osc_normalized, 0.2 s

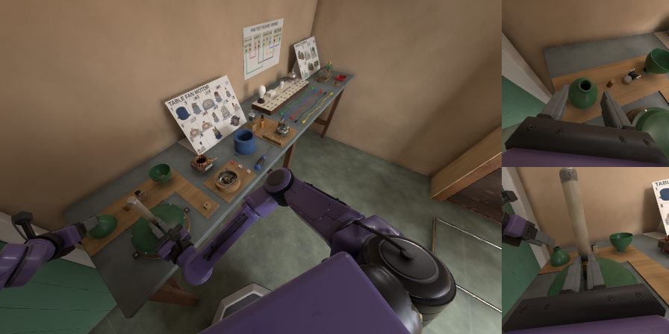R 458 164 885, 88 47 0, 47 -88 0, 12. L 547 385 895, 74 0 -67, 0 -100 0, 60. Base. Camera 120 -33 1431, 60 -27 -75, -41 -91 0

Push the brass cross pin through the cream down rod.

[0.000, 0.000, 0.000, 0.000, 0.000, 0.000, 1.00, 0.000, 0.000, 0.000, 0.000, 0.000, 0.000, -0.29, 0.000, 0.000, 0.000]
